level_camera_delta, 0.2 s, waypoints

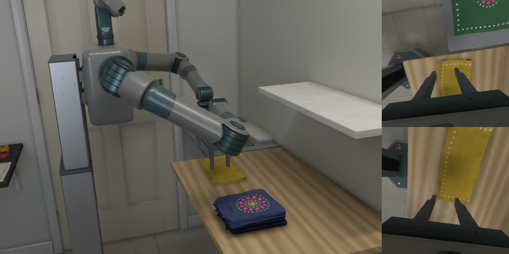R 93 686 1605, 0 100 1, 97 0 26, 60. L 44 684 1844, 0 100 0, 97 0 26, 60. Base. Camera 764, -1 30 95, 100 5 0

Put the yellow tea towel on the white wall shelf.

R491498495500500500500 L491498500500500500500 B500500500
